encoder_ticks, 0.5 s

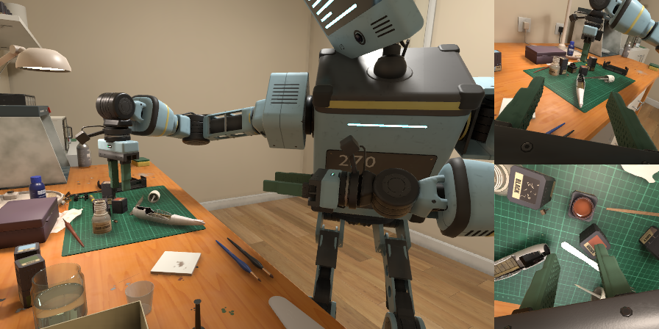R joints -20 69 70 99 80 -105 6, 302 -661 87, 1 -1 -100, -29 -96 0, 40. L joints 107 12 -93 105 -146 -3 -142, 389 -221 156, -9 -100 0, -100 9 -1, 70. Torso joints 295. Camera 939 -123 298, -94 -27 -19, -28 96 2
1824,2836,2843,3172,2953,850,2114,40,3263,2188,986,3242,382,2017,428,70,295

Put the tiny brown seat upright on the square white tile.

1853,2885,2726,3176,2968,932,2550,30,3263,2188,986,3242,382,2017,428,70,295
